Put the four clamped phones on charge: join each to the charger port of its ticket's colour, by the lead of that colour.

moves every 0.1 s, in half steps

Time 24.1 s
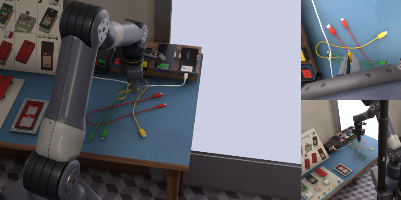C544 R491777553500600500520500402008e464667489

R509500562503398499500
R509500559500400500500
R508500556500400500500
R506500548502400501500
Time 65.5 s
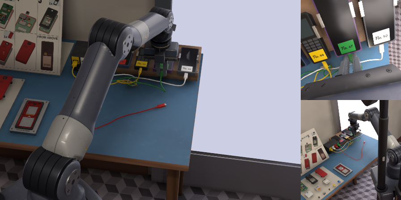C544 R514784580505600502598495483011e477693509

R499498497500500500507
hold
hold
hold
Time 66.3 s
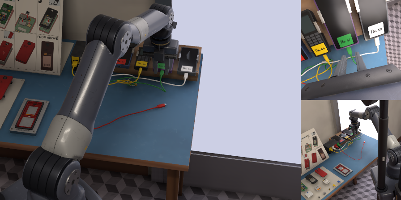C544 R514778575504600501597496475026e476687505

R499484417500592504500
R497494405501606505500
R497512409500598504500
R498536426500580504500
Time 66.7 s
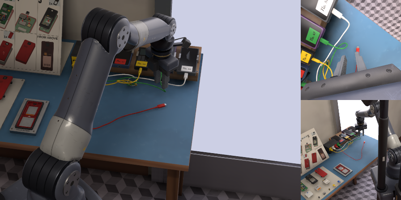C544 R513778557501600500556499417026e476676494

R500550453501550503500
R500552481500518500500
R499540495
R498516499500500500500
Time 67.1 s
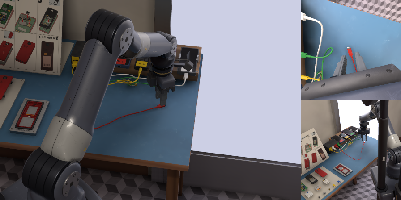C544 R513788551500600500537500407026e478677495

R499500497
hold
R501498498500500500497
R501506498
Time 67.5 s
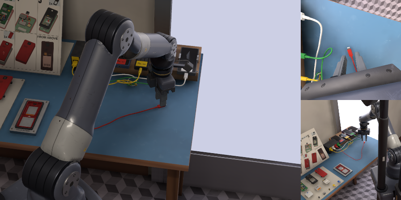C544 R513789551500600500536500407023e478677495

R498518499
R498524499
R499524497
R501518498
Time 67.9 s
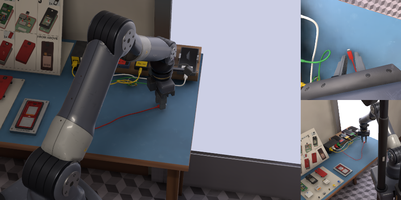C544 R513794551500600500536500407023e479680497

R501510498
R499504497
hold
hold
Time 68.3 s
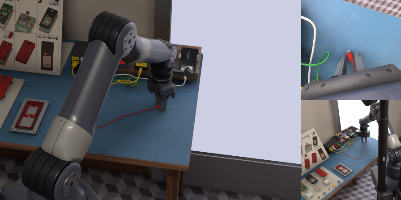C544 R513795551500600500536500407023e479680497

R499500497500500500477
hold
hold
hold
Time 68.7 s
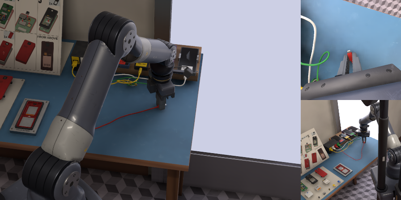C544 R513795551500600500536500407011e479680497

hold
hold
R491478504500494500500
R478454513500488500500
R457430528500482500500
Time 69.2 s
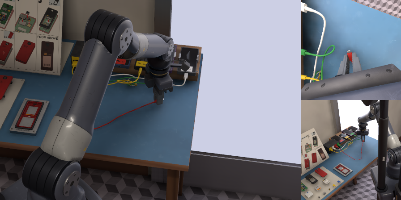C544 R511790553500600500540500409011e477678496

R438422540500474500500
R422436551500448500500
R412460561500422500500
R406482567502414501500
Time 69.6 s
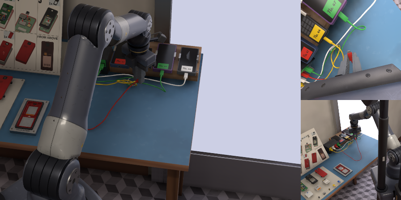C544 R492777566501600500577499437011e467675497

R403496567502416501500
R416510561502426501500
R437520553502442501500
R469530540502468501500
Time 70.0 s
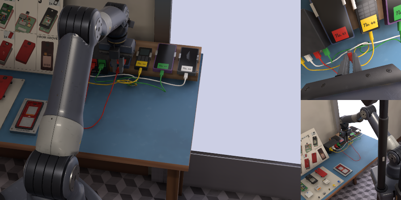C544 R477779578500600501598500479011e459680506

R488534528
R498522515
hold
R499498497
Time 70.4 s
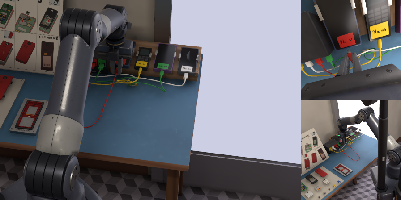C544 R475784583500600501599500484011e459685510

R500498496
hold
hold
R504498500
R507498504
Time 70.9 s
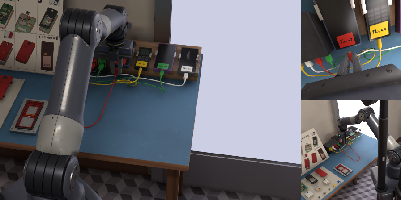C544 R476784583500600501599500483011e459685510

R506498506
R503498507
R501498505
R503498507
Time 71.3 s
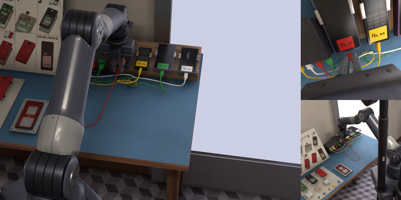C544 R476784585500600501599500483011e459687511

R503498511
R502498513
R504498516
R503498518
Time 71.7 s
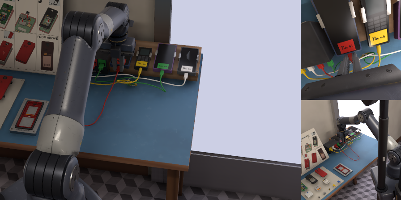C544 R477784586500600500599500483011e460689512

hold
hold
R502498504
R500498493
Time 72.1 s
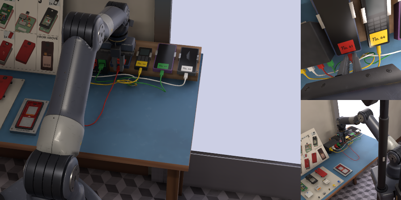C544 R477784586500600500599500484011e460689512

hold
R500498493
R500498493
hold
R499498497500500500500
hold
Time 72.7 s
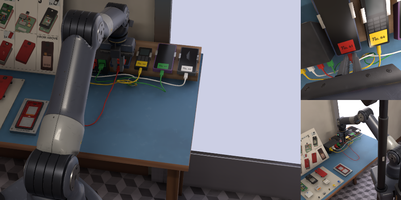C544 R477784586500600502599500483011e460688511

hold
hold
R499498497
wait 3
R499498497500500500510
R499498497500500500507
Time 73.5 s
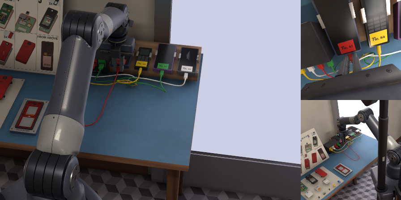C544 R477784586500600502599500483012e460688512

hold
hold
hold
R501482491
R499460483500500500540
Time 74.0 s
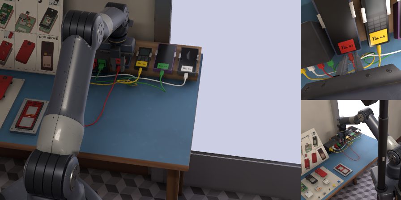C544 R477783586500600502599500483018e459687511

R494444456500500500540
R488442423498500499540
R485446397498500499539
R482462386
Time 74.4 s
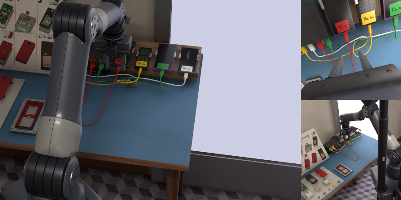C544 R474771571501600501599499483048e457672498

R483470382499500502500
R481472381
R483472382
R483472382
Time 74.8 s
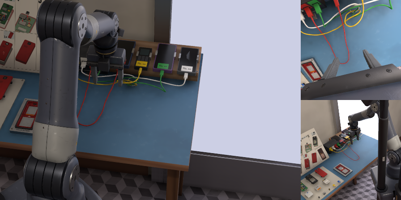C544 R470765545500600501599500484069e453658477

R485476402497500501500
R490484428
R494490459
R498496485
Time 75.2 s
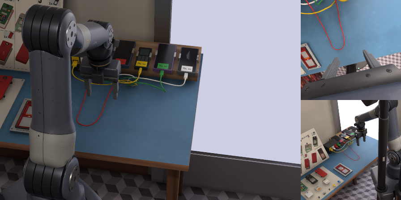C544 R467761529500600501599500484069e450652463

hold
hold
R501498498
hold
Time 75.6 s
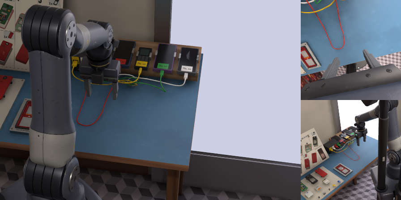C544 R467761529500600500599500484069e450652463

hold
hold
hold
hold
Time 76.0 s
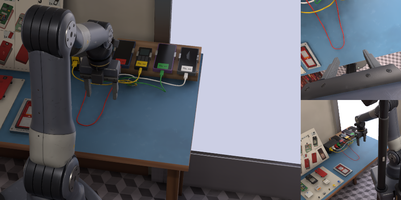C544 R467761529500600500599500484069e450652463

hold
hold
hold
hold
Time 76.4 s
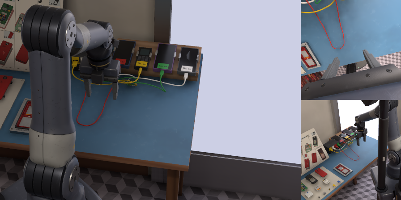C544 R467761529500600500599500484069e450652463

done
